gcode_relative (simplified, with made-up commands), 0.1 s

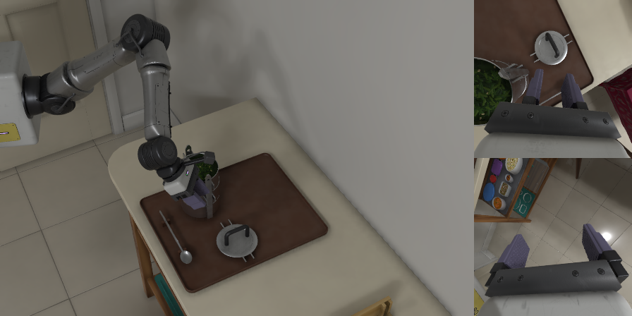R 542 -8 198, 15 53 -83, 88 -46 -14, 94. L 464 608 176, 19 54 -82, 94 -33 0, 35. Base. Camera 1509 548 1372, -70 11 -71, 15 99 0

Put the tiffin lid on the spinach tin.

T2 G91 G1 X3.9 Y9.8 Z-6.1 A0.4 B0.3 C3.6 S34.5
